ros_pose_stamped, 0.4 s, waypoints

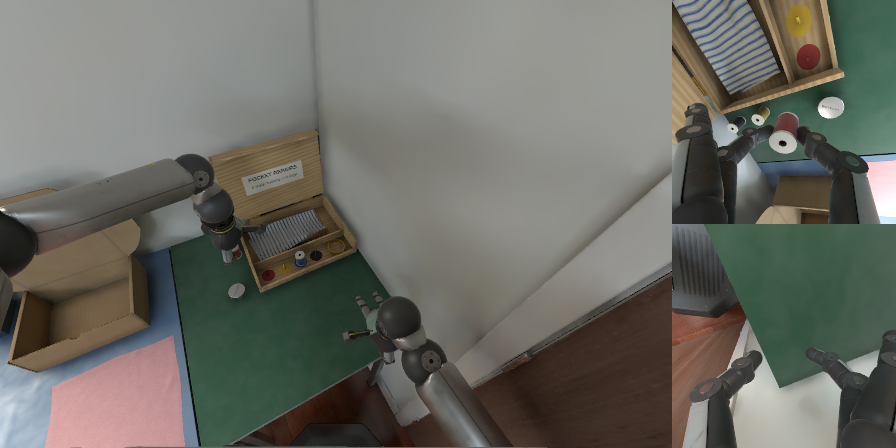R 382 -105 69, 20 3 -98, 95 25 20, 50, tips 0 -35 145, 23 103 129, 0 33 146, -23 102 129. L 597 286 145, 22 12 -97, -98 -1 -22, 23, tips 0 22 144, 23 -89 140, 0 -18 145, -23 -87 141. Base. Head 0 49. Camera 132 1 791, 65 0 -76, 0 -100 0
right_pose: {position: {x: 0.3818, y: -0.1055, z: 0.0691}, orientation: {x: 0.607, y: 0.788, z: 0.073, w: 0.072}}
right_gripper: {position: 0.0500}
right_thumb: {thumb_x: 0.0000, thumb_y: -0.0346, thumb_z: 0.1450}
right_index: {index_x: 0.0230, index_y: 0.1027, index_z: 0.1288}
right_middle: {middle_x: 0.0000, middle_y: 0.0331, middle_z: 0.1463}
right_ring: {ring_x: -0.0230, ring_y: 0.1023, ring_z: 0.1295}
left_pose: {position: {x: 0.5970, y: 0.2859, z: 0.1455}, orientation: {x: -0.711, y: 0.692, z: -0.034, w: 0.120}}
left_gripper: {position: 0.0227}
left_thumb: {thumb_x: 0.0000, thumb_y: 0.0224, thumb_z: 0.1441}
left_index: {index_x: 0.0230, index_y: -0.0886, index_z: 0.1403}
left_middle: {middle_x: 0.0000, middle_y: -0.0180, middle_z: 0.1455}
left_ring: {ring_x: -0.0230, ring_y: -0.0868, ring_z: 0.1415}
base: {forward: 0.0000, left: 0.0000, turn_left: 0.000}
head: {pan: 0.001, tilt: 0.856}

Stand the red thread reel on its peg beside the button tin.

right_pose: {position: {x: 0.3816, y: -0.1058, z: 0.0690}, orientation: {x: 0.607, y: 0.788, z: 0.073, w: 0.072}}
right_gripper: {position: 0.0496}
right_thumb: {thumb_x: 0.0000, thumb_y: -0.0343, thumb_z: 0.1451}
right_index: {index_x: 0.0230, index_y: 0.1026, index_z: 0.1294}
right_middle: {middle_x: 0.0000, middle_y: 0.0327, middle_z: 0.1465}
right_ring: {ring_x: -0.0230, ring_y: 0.1026, ring_z: 0.1292}
left_pose: {position: {x: 0.5871, y: 0.2165, z: 0.1220}, orientation: {x: -0.688, y: 0.715, z: -0.035, w: 0.117}}
left_gripper: {position: 0.0073}
left_thumb: {thumb_x: 0.0000, thumb_y: 0.0054, thumb_z: 0.1381}
left_index: {index_x: 0.0230, index_y: -0.0896, index_z: 0.1392}
left_middle: {middle_x: 0.0000, middle_y: 0.0069, middle_z: 0.1345}
left_ring: {ring_x: -0.0230, ring_y: -0.0891, ring_z: 0.1399}
head: {pan: -0.002, tilt: 0.856}
